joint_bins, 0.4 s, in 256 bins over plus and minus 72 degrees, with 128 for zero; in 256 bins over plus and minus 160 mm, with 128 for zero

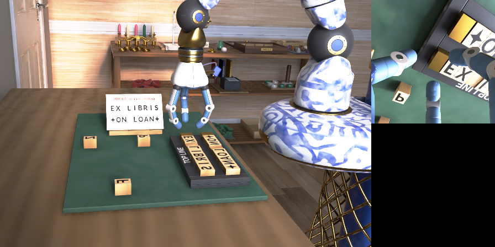R joints 13 21 16 126 -10 34 -79, 422 14 73, 0 0 -100, -1 100 0, 42, tips 0 -29 147, 25 14 147, -25 14 147. Torso joints 470. Base. Camera 624 927 377, -20 -93 -32, -98 20 5

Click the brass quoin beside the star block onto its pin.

129 115 132 133 134 135 126 140 128 112 128 142 136 128 115 135 128 128 128 128 128
